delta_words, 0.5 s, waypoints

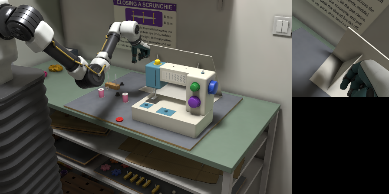R -53 556 1615, -8 100 3, 53 1 85, 10, tips 17 29 107, 18 65 108, 6 44 74, -10 40 66, -21 39 60. Base. Camera 1570, -1 42 91, 100 2 0

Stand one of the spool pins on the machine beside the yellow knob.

R left 82 down 60 away 75 tipaway 1 ccw 17 close 6t500502498i500495498m501500499r500499499l500501500 B500500500
